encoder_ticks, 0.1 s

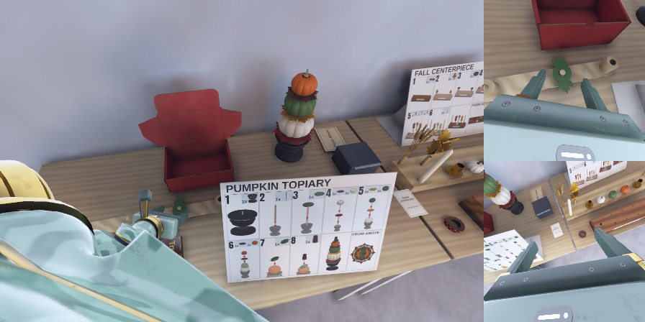R joints 89 61 -76 84 -104 72 -34, 598 -346 1209, 53 36 -76, 57 -82 0, 110. L joints -38 53 -19 120 -16 -60 -69, 259 391 853, 68 27 -69, 37 -93 0, 68. Torso joints 443. Base. Head 33 50. Camera 99 42 1476, 54 35 -76, 54 -84 0
3062,2746,1181,3004,866,2863,1662,110,1613,2647,1828,3415,1864,1367,1264,68,443,0,0,2048,2423,2616

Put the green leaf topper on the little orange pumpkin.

3063,2747,1181,3005,865,2863,1663,110,1636,2634,1814,3382,1852,1385,1263,68,443,0,0,2048,2423,2616
